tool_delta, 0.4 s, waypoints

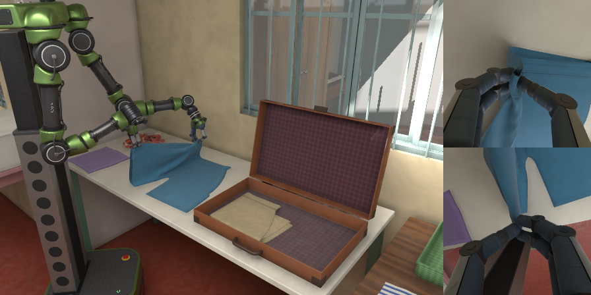R -434 681 1660, 2 96 29, 55 23 -80, 0, tips 0 -4 141, 12 8 144, -12 5 143. L -149 803 1978, 0 100 -1, 82 0 -57, 0, tips 0 6 141, 12 -10 144, -12 -10 144. Base. Camera 1699, -1 39 92, 100 2 0

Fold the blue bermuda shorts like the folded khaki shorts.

R501507500501500500500t500521487i500481491m500483491 L499506501501500500500t500480488i500518492m500519491 B565427521
